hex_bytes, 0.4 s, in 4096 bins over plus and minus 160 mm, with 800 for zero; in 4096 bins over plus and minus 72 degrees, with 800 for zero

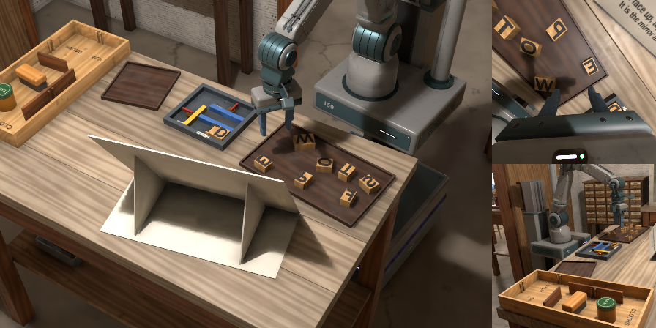R 53 1129 1238, 0 100 0, -94 0 -34, 54. Camera 1224, -1 71 70, 100 2 0

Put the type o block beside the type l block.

B0F4758F07F67FCA3882C
